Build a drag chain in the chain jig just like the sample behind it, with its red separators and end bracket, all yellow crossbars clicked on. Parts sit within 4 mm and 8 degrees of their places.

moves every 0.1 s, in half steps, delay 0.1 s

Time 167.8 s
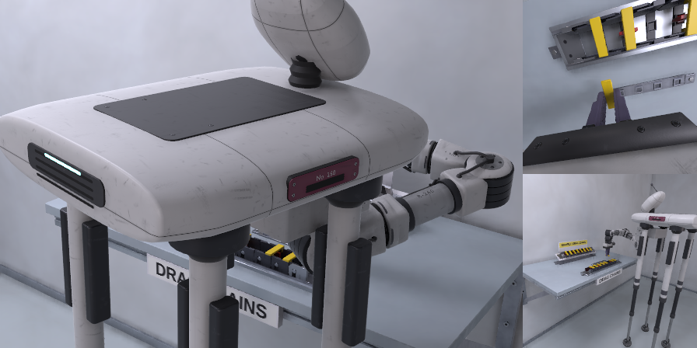C522 R529692639501600500418501558015e609637593

R375500489
R390500490501502503500
R419500494
R449500497
R477500498
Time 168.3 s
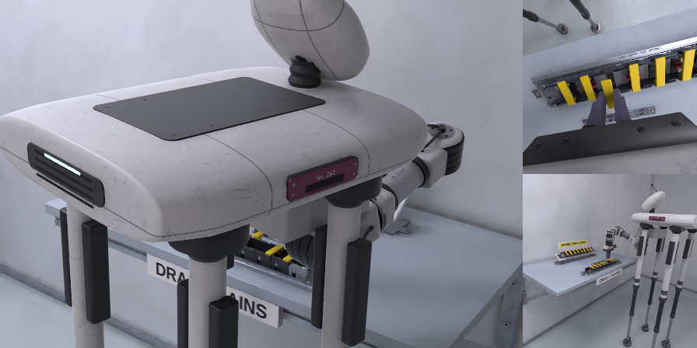C522 R501692636501600500419501559015e591631617

R492500499499500502500
hold
hold
R503512499
R504524495
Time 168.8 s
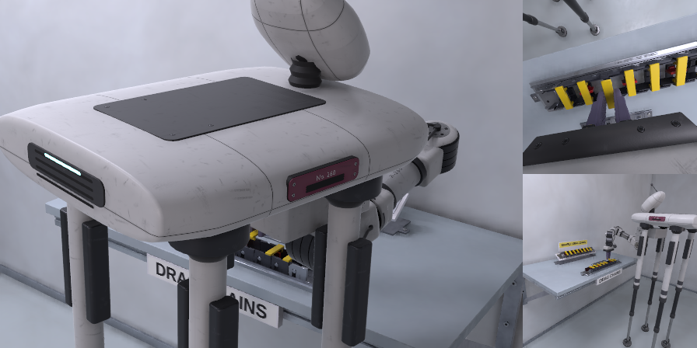C522 R499692636500600500419500559015e589631620

R504528495
R503526497
R503522499
R500518500
R500512500
